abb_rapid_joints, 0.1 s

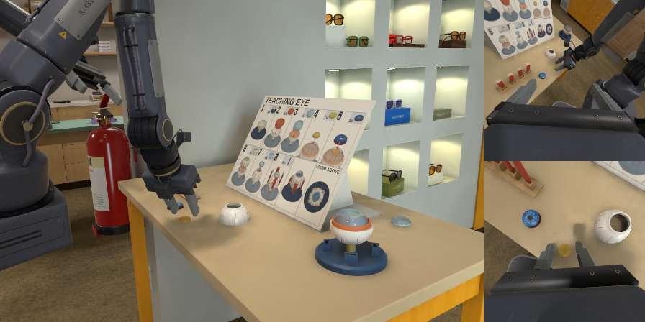R joints -10 41 -33 136 141 27 6, 393 -233 810, 45 15 -88, 32 -95 0, 44. L joints -9 12 -3 118 46 55 90, 370 31 1071, 1 -82 -57, -92 -23 31, 110. Torso joints 514. Base. Camera -157 -869 1103, 75 63 -22, 63 -77 -3
T_ROB_R: MoveAbsJ [-9.8,40.7,-33.1,135.7,140.7,27.2,6.2], vmax, fine, tool0;
T_ROB_R: g_MoveTo 43.8;
T_ROB_L: MoveAbsJ [-8.9,11.7,-3.1,118.4,45.7,54.9,90.2], vmax, fine, tool0;
T_ROB_L: g_MoveTo 110.0;
Set_torso [513.9];
Set_base [0.0,0.0,0.0];

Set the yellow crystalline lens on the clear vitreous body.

T_ROB_R: MoveAbsJ [-9.2,43.5,-33.3,135.2,141.7,29.7,5.6], vmax, fine, tool0;
